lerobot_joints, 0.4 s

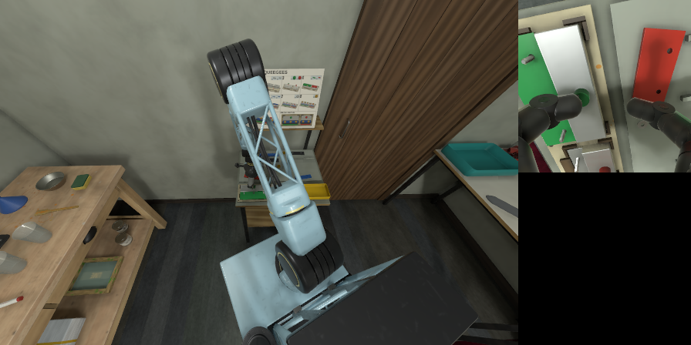R joints -5 44 -15 122 34 15 0, 603 -76 57, 4 -4 -100, 79 -61 6, 47, tips 0 -36 160, 30 123 158, 0 34 162, -30 123 158. Torso joints 610. Camera 9 171 935, 57 -27 -78, -43 -90 0
{"j1.pos": -5.5, "j2.pos": 44.0, "j3.pos": -14.7, "j4.pos": 121.8, "j5.pos": 33.8, "j6.pos": 15.0, "j7.pos": -0.1, "grip.pos": 31, "thumb_x.pos": 0.0, "thumb_y.pos": -36.3, "thumb_z.pos": 159.5, "index_x.pos": 30.3, "index_y.pos": 123.3, "index_z.pos": 157.9, "middle_x.pos": 0.0, "middle_y.pos": 34.1, "middle_z.pos": 162.1, "ring_x.pos": -30.3, "ring_y.pos": 122.6, "ring_z.pos": 158.3, "t1.pos": 610.0}

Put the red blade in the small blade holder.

{"j1.pos": -5.1, "j2.pos": 48.6, "j3.pos": -17.6, "j4.pos": 111.9, "j5.pos": 32.9, "j6.pos": 20.8, "j7.pos": 1.3, "grip.pos": 31, "thumb_x.pos": 0.0, "thumb_y.pos": -37.3, "thumb_z.pos": 158.7, "index_x.pos": 30.3, "index_y.pos": 124.3, "index_z.pos": 156.9, "middle_x.pos": 0.0, "middle_y.pos": 34.7, "middle_z.pos": 160.5, "ring_x.pos": -30.3, "ring_y.pos": 125.0, "ring_z.pos": 156.7, "t1.pos": 609.6}
